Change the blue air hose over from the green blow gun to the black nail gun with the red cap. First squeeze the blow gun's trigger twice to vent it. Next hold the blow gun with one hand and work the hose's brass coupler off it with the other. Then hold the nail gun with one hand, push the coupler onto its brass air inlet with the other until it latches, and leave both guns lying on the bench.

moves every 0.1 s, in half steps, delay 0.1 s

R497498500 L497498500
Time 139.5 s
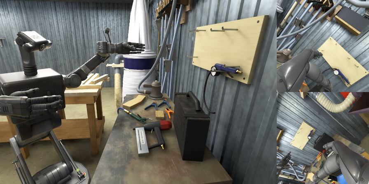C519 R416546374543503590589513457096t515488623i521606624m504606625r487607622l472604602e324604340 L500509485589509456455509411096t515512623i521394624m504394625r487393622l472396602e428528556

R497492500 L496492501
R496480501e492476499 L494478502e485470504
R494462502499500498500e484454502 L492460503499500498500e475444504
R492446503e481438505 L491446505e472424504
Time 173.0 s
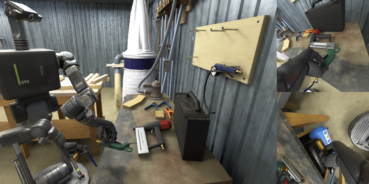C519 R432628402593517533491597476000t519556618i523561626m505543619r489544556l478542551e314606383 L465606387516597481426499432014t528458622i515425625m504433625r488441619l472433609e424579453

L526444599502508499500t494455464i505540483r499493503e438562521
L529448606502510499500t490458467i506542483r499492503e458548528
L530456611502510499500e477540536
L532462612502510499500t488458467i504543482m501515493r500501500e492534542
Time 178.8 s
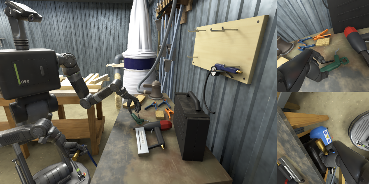C519 R432627402593517533491596475000t519556618i523561626m505543619r489544556l478542551e314606383 L492615482509597477408500461034t515476624i521432625m504422626r488432621l472428609e403610513

L499470498m500506499
L499486498m500505499r500499500
hold
hold
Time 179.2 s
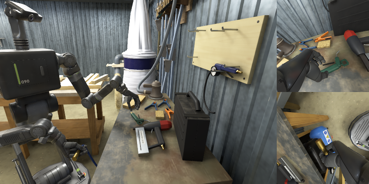C519 R432628402593517533491596475000t519556618i523561626m505543619r489544556l478542551e314606383 L492610482509597477408500461031t515476624i521431626m504430625r488431621l472428609e406609512

hold
hold
hold
L499498496
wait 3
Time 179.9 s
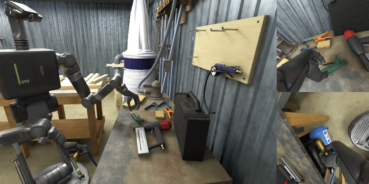C519 R432628402593517533491596475000t519556618i523561626m505543619r489544556l478542551e314606383 L492610481509597477408500461030t515476624i521431626m504430625r488430621l472428609e406609511

Li500499500
Lt500504501i500493501m500497501r500502500l500501500
Lt499516502i501481502m501487502r500514492l502508498
Lt500528500i502471500m502475502r501525476l505524488
Lt500530498i502472498m502470500r502526456l507531470
Lt501521497i502482497m502476498r502514455l505523460
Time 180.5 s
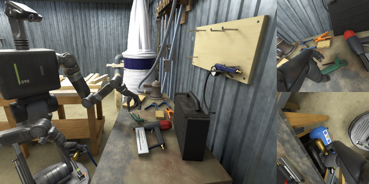C519 R432627402593517533491596475000t519556618i523561626m505543619r489544556l478542551e314606383 L492610481509597477408500461073t515497626i523406627m505412628r489451604l476446602e406609511

Lm501487498r500504473l501509465
Lt500503499r500500490l500501481
Lr500500498
L498494494498500501500t500497501i500504501m500503500r501499498l500499498
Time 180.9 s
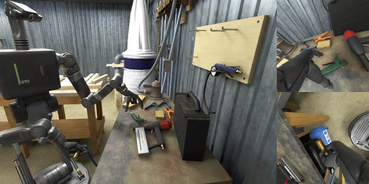C519 R432627402593517533491596475000t519556618i523561626m505543619r489544556l478542551e314606383 L492610481509597477408500461096t515512623i524396625m506394625r490460568l479462561e406609511

L493476478498504507500t500492502i500509501m500509500
L486462455495510514500t500487501i500510500m500512500
L478466426493516521500t500487500i500507499m500511500e546484459
L469482402489520529500t500491499i500508499m500512500e541484445
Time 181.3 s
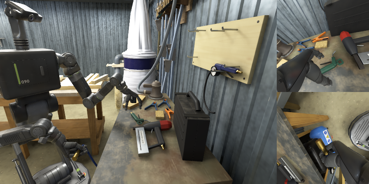C519 R432627402593517533491596475000t519556618i523561626m505543619r489544556l478542551e314606383 L490606476502597474407493465081t515501625i524407626m506404625r490459566l478461560e410607508

L464492391489520531500t500491500i500511500m500512500
L462492390489522531500t500488500i500511500m500512500
L460492389489522531500t500487500i500512500m500512500e530478441
L458492391489522529500t500489500i500506500m500505500e538474468
